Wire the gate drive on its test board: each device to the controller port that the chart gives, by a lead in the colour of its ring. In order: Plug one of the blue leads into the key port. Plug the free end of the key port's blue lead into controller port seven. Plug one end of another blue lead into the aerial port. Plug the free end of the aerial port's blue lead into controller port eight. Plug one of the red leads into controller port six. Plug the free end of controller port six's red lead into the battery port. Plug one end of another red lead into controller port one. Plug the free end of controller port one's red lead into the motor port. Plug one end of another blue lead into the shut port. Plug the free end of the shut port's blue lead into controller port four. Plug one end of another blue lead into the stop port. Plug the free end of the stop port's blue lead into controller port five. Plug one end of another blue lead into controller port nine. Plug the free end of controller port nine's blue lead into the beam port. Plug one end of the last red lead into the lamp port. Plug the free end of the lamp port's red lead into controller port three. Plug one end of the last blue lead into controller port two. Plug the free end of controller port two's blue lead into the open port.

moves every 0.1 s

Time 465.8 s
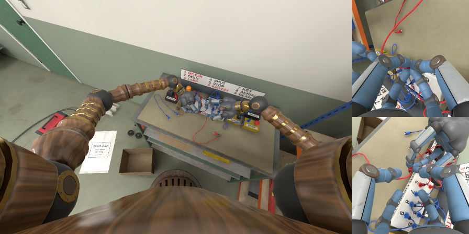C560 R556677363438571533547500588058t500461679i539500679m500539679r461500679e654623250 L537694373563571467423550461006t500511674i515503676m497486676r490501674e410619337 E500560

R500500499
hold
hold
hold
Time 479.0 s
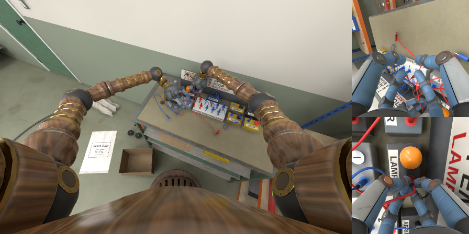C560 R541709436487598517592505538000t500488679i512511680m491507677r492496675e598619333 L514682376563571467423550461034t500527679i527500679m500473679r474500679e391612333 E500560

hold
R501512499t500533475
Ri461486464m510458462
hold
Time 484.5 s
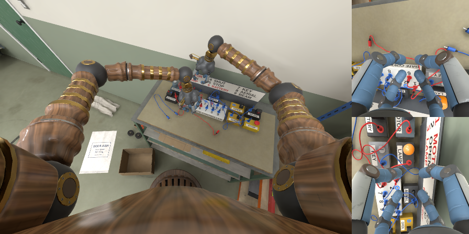C560 R544666431488598517592505538057t500462679i539500679m500538678r460500679e613603333 L526684370521597489406517470034t500527679i527500679m500473679r474500679e413590349 E500560

R499481501e496490506
R499491500
hold
hold
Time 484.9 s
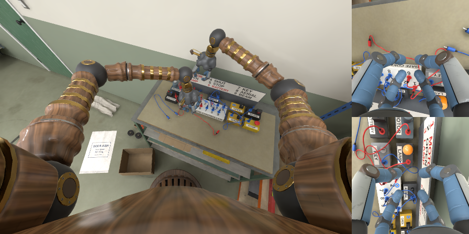C560 R544661431488598516592505538057t500462679i539500679m500538678r461500679e613601334 L526684370521597489406517470034t500527679i527500679m500473679r474500679e413590349 E500560

R498499498
hold
hold
R497499499
hold
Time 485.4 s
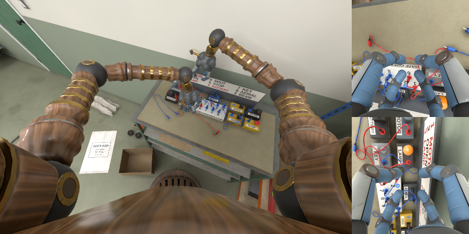C560 R543661431488598516592505538057t500462679i539500679m500538678r461500679e613601334 L526684370521597489406517470034t500527679i527500679m500473679r474500679e413590349 E500560

hold
R499499498
hold
B500500499
B500500491
B500500477
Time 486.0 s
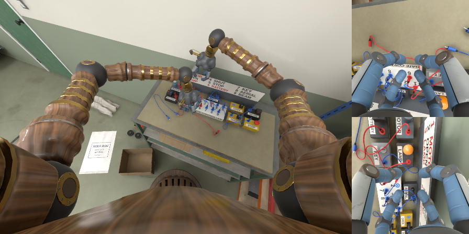C560 R544661431488598516592505538057t500462679i539500679m500538678r461500679e613601334 L526684370521597489406517470034t500527679i527500679m500473679r474500679e414590349 E500560

B500500461
B500501448
L502499498500500501500 B499501438
B499500432
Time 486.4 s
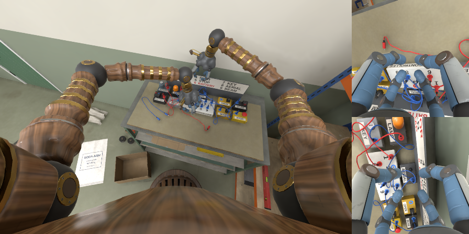C560 R544661431488598516592505538057t500462679i539500679m500538678r461500679e613601334 L526684370521597489406517470034t500527679i527500679m500473679r474500679e414590349 E500560

B500500432
B500500436
B499501443
B499501454
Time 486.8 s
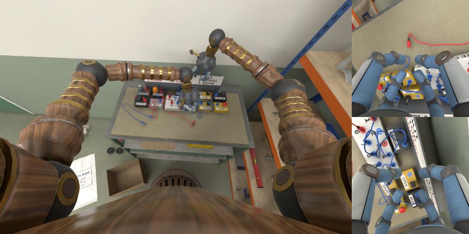C560 R543661431487598516592505538057t500462679i539500679m500538678r461500679e612601334 L525684370520597489406516470034t500527679i527500679m500473679r474500679e413590349 E500560

B500500469
B500500485
hold
hold
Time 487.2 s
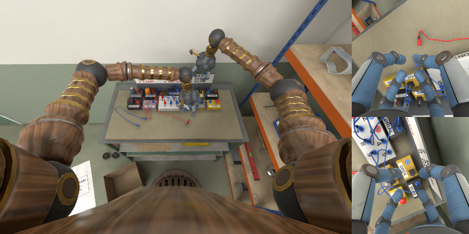C560 R543661431487598516592505538057t500462679i539500679m500538678r461500679e612601334 L525684370520597489406516470034t500527679i527500679m500473679r474500679e413590349 E500560

hold
hold
hold
R505495490502496503500 L501504499502505500500
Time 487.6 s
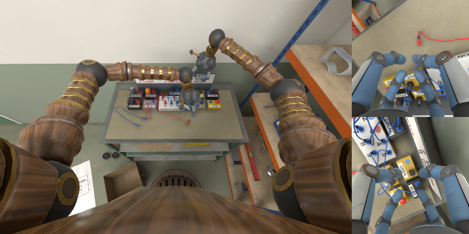C560 R544661431488598516592505538057t500462679i539500679m500538678r461500679e613601334 L526684370521597489406516470034t500527679i527500679m500473679r474500679e414590349 E500560

R511491481504491506500 L503509499503511500500
R518487473509484510500 L505511498505518501500
R521485468513478513500e542525453 L505512498506523502500
R523485466515476515500e540528446 L505513498507525502500e519499504
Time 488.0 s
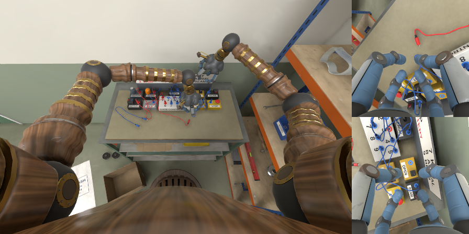C560 R550656421471593524580510559057t500462679i539500679m500538678r461500679e629609318 L527689370517598490401516495034t500527679i527500679m500473679r474500679e419591350 E500560

R523485465517475515500 L506514499507527502500e521498504
R523485465519476514500 L505514500507530502500e521500503
R520485468518479513500 L504514499506533503500e524500503
R515488474514485509500 L505516499507537504500e527499503
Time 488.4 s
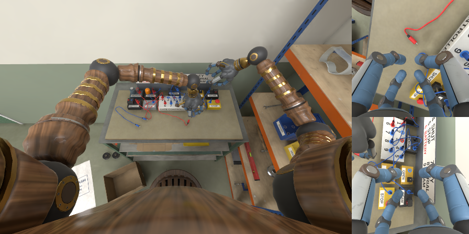C560 R558649407443576532553504585057t500461679i539500679m500538678r461500679e640623293 L529695370510599494409511541034t500527679i527500679m500473679r474500679e426590352 E500560

R510492482508492505500 L507519499507540504500e529500502
R504496491503497503500 L508520499505539504500e531501501
L507518499504533504500
L504513500503522503500
